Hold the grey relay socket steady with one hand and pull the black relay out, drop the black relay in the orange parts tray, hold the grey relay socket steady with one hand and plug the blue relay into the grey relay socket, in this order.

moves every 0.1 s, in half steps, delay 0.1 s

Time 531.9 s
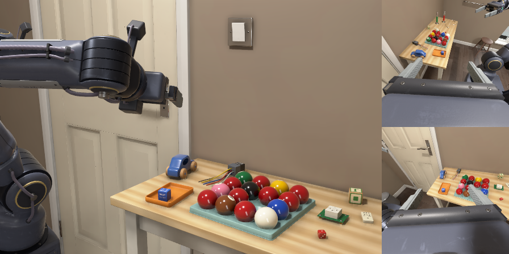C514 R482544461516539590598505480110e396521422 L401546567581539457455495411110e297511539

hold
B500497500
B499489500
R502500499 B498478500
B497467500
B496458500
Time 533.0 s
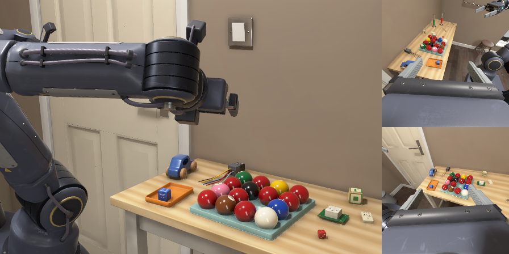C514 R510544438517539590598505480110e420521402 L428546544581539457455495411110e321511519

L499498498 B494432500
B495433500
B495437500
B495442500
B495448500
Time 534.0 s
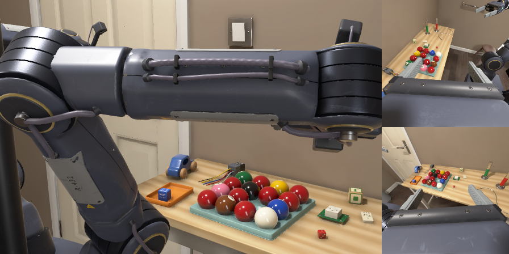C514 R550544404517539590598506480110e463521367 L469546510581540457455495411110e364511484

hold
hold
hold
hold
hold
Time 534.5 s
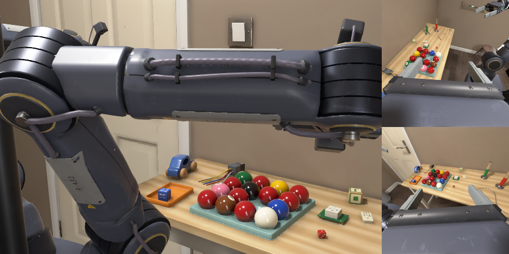C514 R550544404517539590598506480110e464521366 L469546510581539457455495411110e365511483

R498502510500498500460 L502504504500498500460
R499504522499494498460 L506508508500496500460
R499510542497490499460 L514514516499490503460
R498514560497486497500 L520522524500486504500
R497520580495482498465 L527530532500482504460
R496522594494478496500 L532538538500478504472
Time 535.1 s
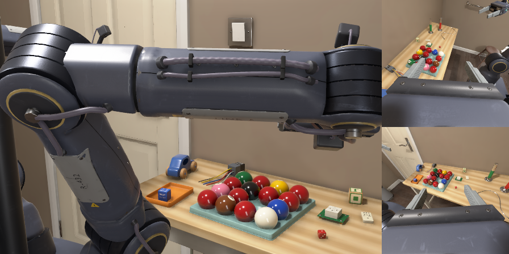C514 R550546412511540591599504486083e466520367 L472549513583541461460494408090e366511484

R497526605494476496500 L540544545501474506500
R497526605494474496500 L544548548501472506500
R497524605494474496500 L545548550501470506500
R497524606496476495500 L545548550501470506500
R497526606496476495500 L545550550501470506500
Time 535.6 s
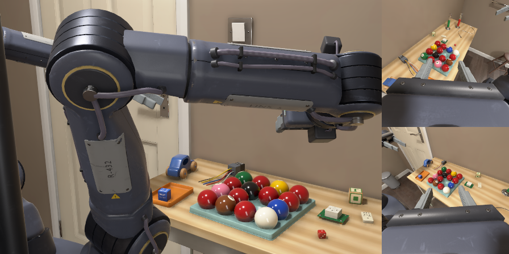C514 R550553438492546589600501508062e478516372 L482560525587545481482493402062e372510491

R497526606494474496500 L545550550501470506500
R497526605494474496500 L545550550501470508500
R496524603494476496500 L542548549501470508500
R495524605494476496500 L543550551501470506500
R497524605496476495500 L542548549501470506500
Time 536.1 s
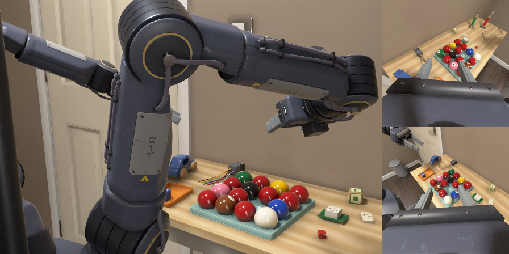C514 R550560466474551582595499531062e495511389 L495574538586551504509493401062e383510499

R497526605496476495500 L543548551501470506500
R497526600496476495500 L541546547501470506500
R498524602494476496500 L542548549501470506500
R496524603495476498500 L544548548501470506500
R496524603495476498500e537530611 L542548549501470506500
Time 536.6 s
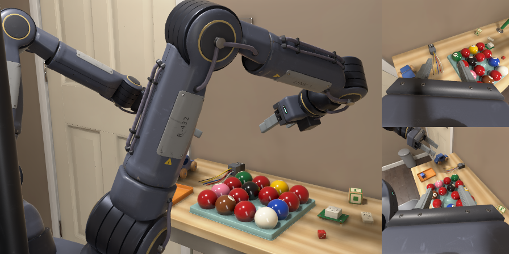C514 R550568497457557570585498553062e511513421 L508588552577557528538495408062e406513506

R496524598496476495500 L541548543501470506500
R494528599496476495500 L539552544501470506500
R491530592496476495500 L536552541501472506500
R486538581495478498500 L532550536501474506500
R481542565497480497500 L526544528501478506500
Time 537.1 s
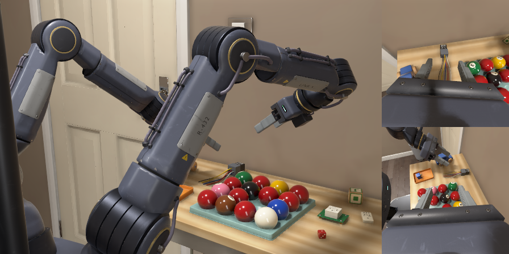C514 R549575520446561557572499569062e518522442 L518601563565561545559497419062e428518500

R479544547497482497500 L520536520502482504500
R478538530498486496500 L513526514501486502500
R481530517499490498500 L507518510501490502500
R486520508499494498500 L504512505501494502500
hold
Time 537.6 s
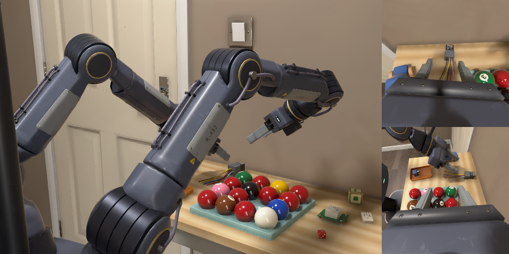C514 R545585531439564547561500579062e521531455 L523610568556563554570500429062e447527489

hold
R497498499
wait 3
R496498500
R496496500 L496498500
hold
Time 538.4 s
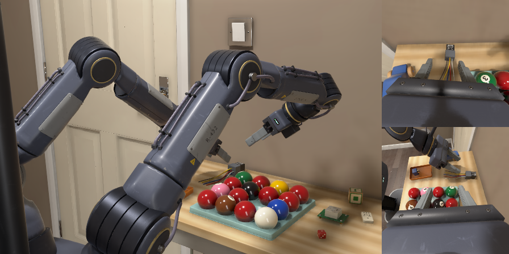C514 R544587532439564546560500580062e521531455 L523611569555563555571500429062e449528488

hold
hold
L504506500500500500492
L512514501
L522528505500498500500
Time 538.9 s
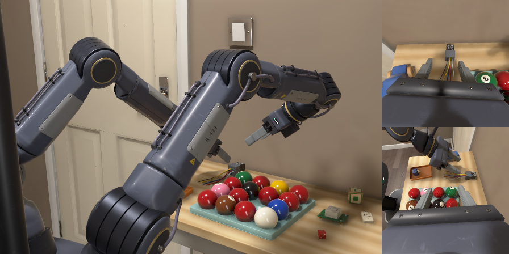C514 R544586532439564546560500580062e521531455 L524612569555563555571500429062e449528488

L532538508
L535542515
L534538522499498498500
L526532523
L522524519
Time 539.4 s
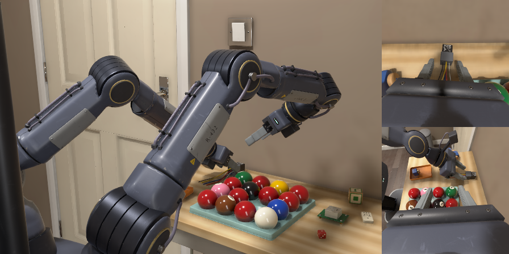C514 R544586532439564546560500580062e521531455 L532622573554563556572500431054e459539489

L513514514
L506508508
L502502504
hold
hold
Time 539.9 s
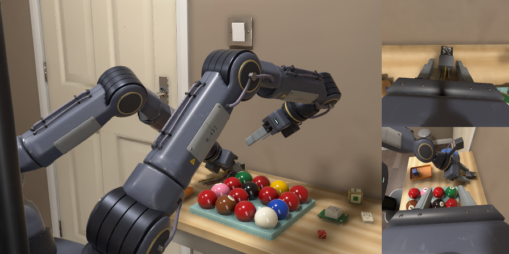C514 R544586532439564546560500580062e521531455 L535625576554563556572500431054e463545491

hold
hold
L497498499500500500460
L497498499500500500460
L497498499500500500460
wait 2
L497498499502500499461
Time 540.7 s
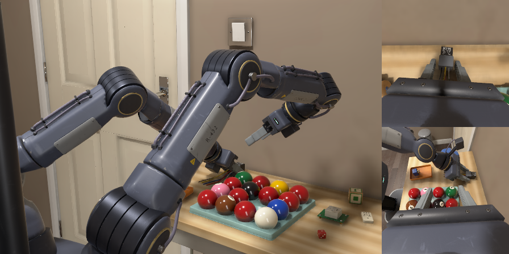C514 R544586532439564546560500580062e521531455 L535625575554563556572500431039e463545491

hold
L496498500500500500500
hold
hold
hold
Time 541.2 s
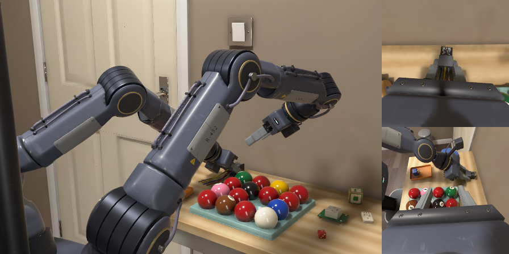C514 R544586532439564546560500580062e521531455 L535625575554563556572500431031e463545491

L497494499500504500500
L498486501500508500500
L498474501500516500500
L499466498500522500500
L499456498499530498500
L504452494499534498500
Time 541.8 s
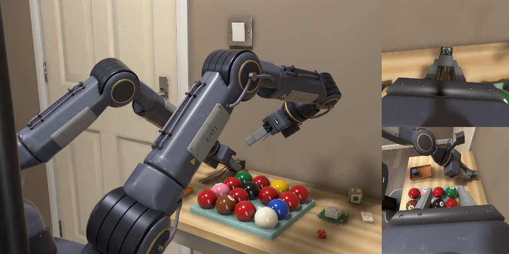C514 R544586532439564546560500580062e521531455 L535621575559563550565500424031e456540498

L508448490500536500500
L516452482500538500500e464488536
L519456478500538500500
L521458478499536498500
L521462473499536498500
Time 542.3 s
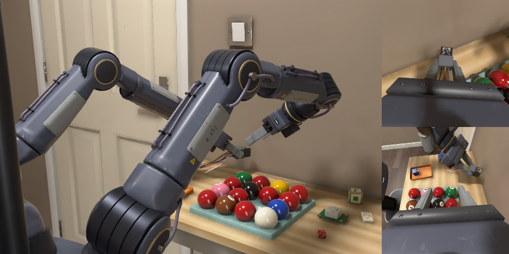C514 R544586532439564546560500580062e521531455 L539609572572563529537500407031e445534509

L517464470500536500500
L510472465500536500500
L504478456500538500500
L497488453499538498500
L491494447499538498500
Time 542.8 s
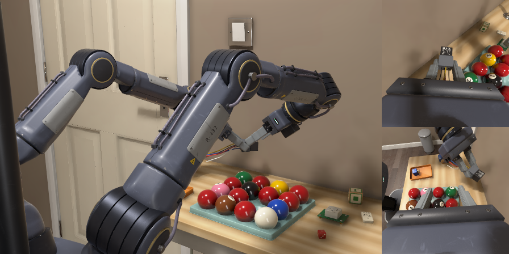C514 R544586532439564546560500580062e521531455 L543601564577563504505500400031e442535514

L487498447500538500500
L485498447500538500500
L480496452500538500500
L474494457500536500500
L465490465500536500500
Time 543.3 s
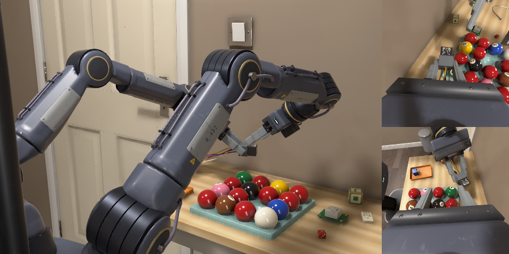C514 R544586532439564546560500580062e521531455 L539600550573563475468500405031e438535519

L459490472498536501500
L460490479498532501500
L464492483500528500500
L475492487499520498500
L484496494500512500500
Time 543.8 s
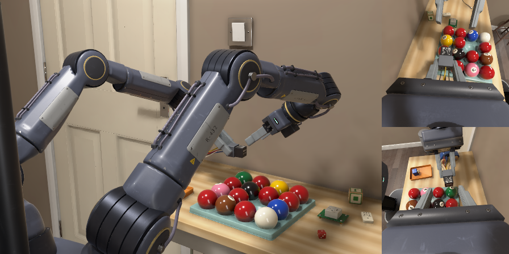C514 R544586532439564546560500580062e521531455 L531599544564563457444500417031e435536522

L491498495
L495498498500502500500
hold
hold
hold
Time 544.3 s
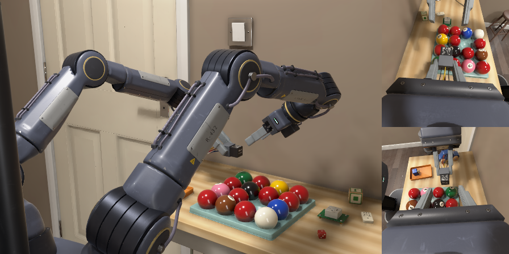C514 R544586532439564546560500580062e521531455 L529598543562563453440500420031e435537523

L499498498
hold
L500498496
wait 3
R492504501500500500488
R485510507
